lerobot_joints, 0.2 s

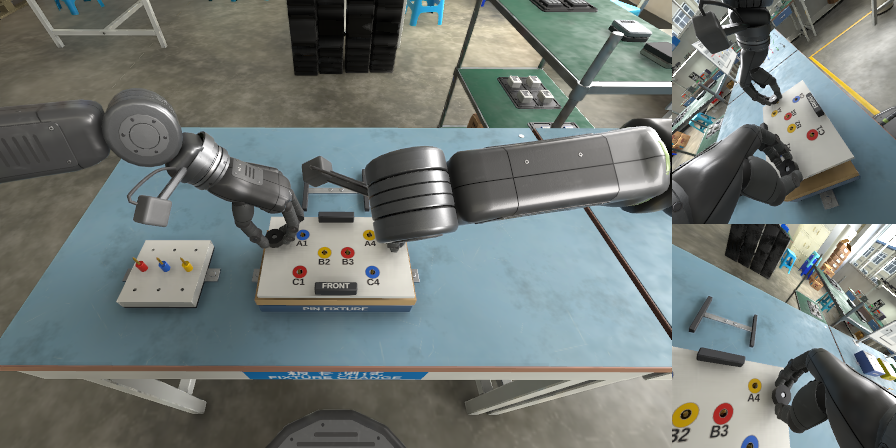R joints 102 29 -91 128 62 -108 120, 420 -92 896, 0 1 -100, 90 -44 0, 19, tips 9 29 124, 24 61 124, 7 66 125, -10 43 56, -22 42 51. L joints 114 50 -107 115 113 -47 -26, 421 99 896, 0 -1 -100, -14 99 -1, 15, tips 27 -32 123, 24 -65 125, 5 -61 124, -10 -43 56, -22 -42 51. Torso joints 202. Base. Head 0 44. Camera 143 1 1279, 62 0 -79, 0 -100 0
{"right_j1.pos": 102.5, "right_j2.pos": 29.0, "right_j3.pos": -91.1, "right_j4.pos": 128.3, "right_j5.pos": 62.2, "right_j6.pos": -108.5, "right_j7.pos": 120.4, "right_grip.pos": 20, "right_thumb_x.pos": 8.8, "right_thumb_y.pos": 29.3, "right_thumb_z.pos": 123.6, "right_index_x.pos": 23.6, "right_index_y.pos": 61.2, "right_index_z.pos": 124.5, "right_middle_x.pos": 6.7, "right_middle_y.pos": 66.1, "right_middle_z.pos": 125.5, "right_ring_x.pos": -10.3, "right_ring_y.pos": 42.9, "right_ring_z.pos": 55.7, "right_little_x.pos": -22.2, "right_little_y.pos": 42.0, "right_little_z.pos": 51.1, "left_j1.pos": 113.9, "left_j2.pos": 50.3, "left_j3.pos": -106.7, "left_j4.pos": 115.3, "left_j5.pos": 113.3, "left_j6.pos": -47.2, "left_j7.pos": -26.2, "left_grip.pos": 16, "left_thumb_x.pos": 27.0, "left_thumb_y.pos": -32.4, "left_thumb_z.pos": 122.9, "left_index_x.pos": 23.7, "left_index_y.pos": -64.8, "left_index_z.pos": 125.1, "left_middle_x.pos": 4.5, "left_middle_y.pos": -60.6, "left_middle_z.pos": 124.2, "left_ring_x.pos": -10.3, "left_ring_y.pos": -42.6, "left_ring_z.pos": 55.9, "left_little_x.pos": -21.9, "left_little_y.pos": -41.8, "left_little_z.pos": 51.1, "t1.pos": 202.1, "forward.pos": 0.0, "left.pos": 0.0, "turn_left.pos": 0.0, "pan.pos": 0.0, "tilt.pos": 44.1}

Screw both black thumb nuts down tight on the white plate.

{"right_j1.pos": 102.5, "right_j2.pos": 28.8, "right_j3.pos": -91.0, "right_j4.pos": 128.0, "right_j5.pos": 62.8, "right_j6.pos": -109.0, "right_j7.pos": 120.8, "right_grip.pos": 19, "right_thumb_x.pos": 7.2, "right_thumb_y.pos": 28.7, "right_thumb_z.pos": 123.6, "right_index_x.pos": 23.5, "right_index_y.pos": 62.1, "right_index_z.pos": 124.5, "right_middle_x.pos": 6.3, "right_middle_y.pos": 66.7, "right_middle_z.pos": 125.5, "right_ring_x.pos": -10.7, "right_ring_y.pos": 42.3, "right_ring_z.pos": 56.1, "right_little_x.pos": -21.8, "right_little_y.pos": 42.1, "right_little_z.pos": 51.3, "left_j1.pos": 113.8, "left_j2.pos": 50.1, "left_j3.pos": -106.4, "left_j4.pos": 115.2, "left_j5.pos": 113.9, "left_j6.pos": -47.9, "left_j7.pos": -27.3, "left_grip.pos": 1, "left_thumb_x.pos": 10.0, "left_thumb_y.pos": -63.5, "left_thumb_z.pos": 107.7, "left_index_x.pos": 21.4, "left_index_y.pos": -45.9, "left_index_z.pos": 118.1, "left_middle_x.pos": 5.4, "left_middle_y.pos": -48.1, "left_middle_z.pos": 117.8, "left_ring_x.pos": -10.4, "left_ring_y.pos": -42.8, "left_ring_z.pos": 55.5, "left_little_x.pos": -21.3, "left_little_y.pos": -41.0, "left_little_z.pos": 51.3, "t1.pos": 202.2, "forward.pos": -0.2, "left.pos": 0.1, "turn_left.pos": 0.0, "pan.pos": 0.0, "tilt.pos": 44.1}
